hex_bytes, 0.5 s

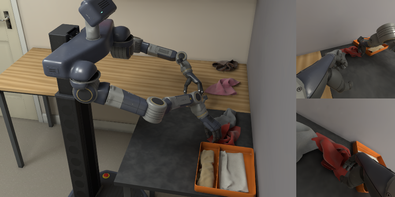R 315 1104 1357, 1 100 -1, 86 -1 -51, 23, tips 15 28 124, 21 66 126, 4 66 125, -13 66 122, -28 68 109. L 230 1007 1611, -25 76 -60, -91 2 41, 50, tips 15 -14 125, 21 -79 125, 4 -79 125, -12 -80 122, -28 -82 109. Base. Camera 1129, -1 54 84, 100 1 0

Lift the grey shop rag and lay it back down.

8077FD885800800800C2C8008008008008008008008008008008008008008008008008008008008008007C4800800800800800800800800800800800800800800800800800800
